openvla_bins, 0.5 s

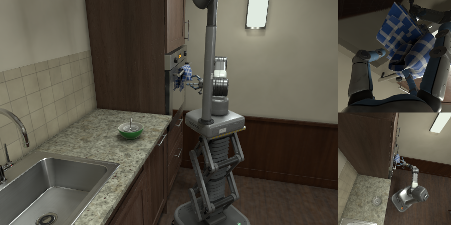R 182 -248 2047, -85 -20 49, 0 -93 -37, 56, tips 0 -35 123, 96 0 109, 0 35 123, -96 0 109. Camera 702, 0 -93 -37

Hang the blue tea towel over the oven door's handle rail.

139 132 126 128 128 128 113 128 128 128 128 128 128 128 128 128 128 128 128
